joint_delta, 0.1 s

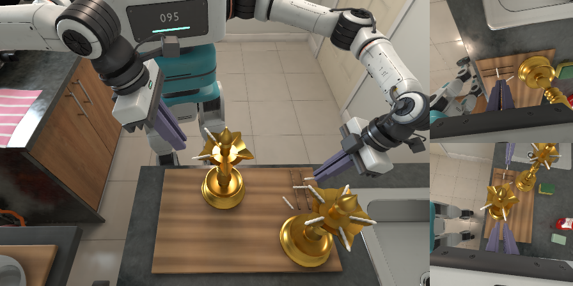R joints 114 29 -94 94 -65 77 -12, 470 -29 273, 8 32 -94, 97 -22 1, 10. L joints 86 49 -84 63 -73 90 92, 547 319 118, -7 -35 -93, 98 -20 1, 4. Torso joints 380. Base. Camera 781 -15 675, -58 12 -81, 21 98 -1

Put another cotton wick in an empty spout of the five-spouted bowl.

R542535478583475476694500 L542489506550499541535496 B500500500
